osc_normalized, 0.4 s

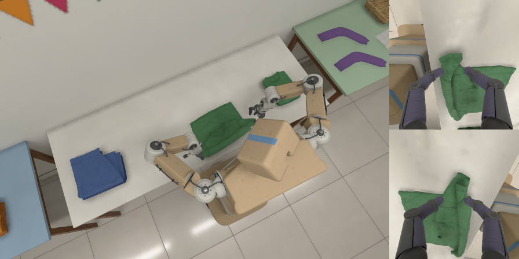R 341 -238 86, 9 10 -99, -99 -9 -10, 41, tips 0 -29 146, 0 28 146. L 281 191 86, 7 -14 -99, 99 9 6, 41, tips 0 29 146, 0 -28 146. Base. Camera -28 331 1512, 30 -12 -94, -43 -90 -2

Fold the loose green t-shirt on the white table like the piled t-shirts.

[0.082, 0.013, 0.196, -0.053, -0.050, 0.288, 0.35, 0.000, 0.000, 0.000, 0.000, 0.000, 0.000, 0.098, -0.023, 0.196, 0.097, -0.095, -0.277, 0.35, 0.000, 0.000, 0.000, 0.000, 0.000, 0.000, 0.000, 0.000, 0.000]
